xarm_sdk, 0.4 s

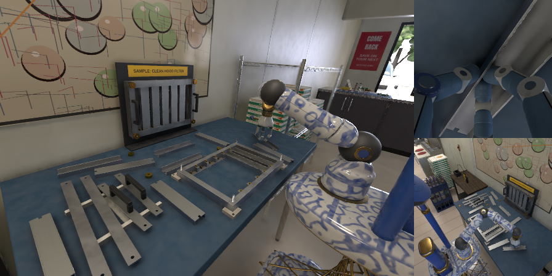R 494 -225 879, 0 0 -100, -51 -86 0, 3, tips 0 -12 147, 7 4 148, -7 5 147. Base. Camera 67 774 1301, 60 -70 -39, -74 -67 7
arm.set_servo_cartesian([494.3, -225.3, 878.9, 179.9, -0.2, -30.6])
arm.set_gripper_position(20)
arm.move_thumb(0.0, -12.1, 147.2)
arm.move_index(6.8, 4.2, 147.7)
arm.move_middle(-7.5, 4.6, 147.3)
base.move(0.0, 0.0, 0.0)

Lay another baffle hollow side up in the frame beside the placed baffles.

arm.set_servo_cartesian([494.4, -225.2, 903.3, 179.9, -0.2, -30.6])
arm.set_gripper_position(75)
arm.move_thumb(0.0, 8.6, 136.0)
arm.move_index(-14.3, -8.5, 130.1)
arm.move_middle(15.5, -9.5, 130.1)
base.move(0.0, -0.1, 0.0)
